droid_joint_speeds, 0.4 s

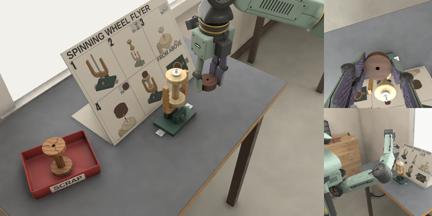R joints 62 112 -65 97 117 -110 -114, 665 -65 225, 0 0 -100, 36 93 0, 46. Torso joints 614. Base. Camera 409 510 763, 40 -58 -72, -83 -56 -1

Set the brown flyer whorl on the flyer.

[-0.35, 0.00, -0.06, -0.60, -0.25, -0.18, -0.94, 0.68, 0.001, 0.000, 0.000, 0.000]
